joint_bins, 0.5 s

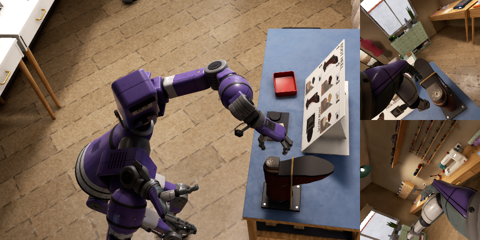R joints 43 86 54 138 46 -102 145, 379 -430 553, 100 0 7, 1 -99 -11, 96, tips 15 -12 123, 21 106 124, 4 106 125, -13 107 122. L joints 135 10 -74 79 67 -91 58, 594 -60 309, 0 0 -100, -99 15 0, 61, tips 15 -9 124, 24 -85 126, 7 -85 125, -10 -40 66. Torso joints 342. Base. Camera 627 -1033 1711, -22 60 -77, 98 13 -17

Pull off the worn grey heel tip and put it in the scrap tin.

128 128 128 128 128 128 128 255 128 128 128 128 128 128 128 128 128 128 128 128 121 121 122 134 119 125 149 162 128 128 128 128 128 128 128 128 128 128 128 128 128 128 128 128
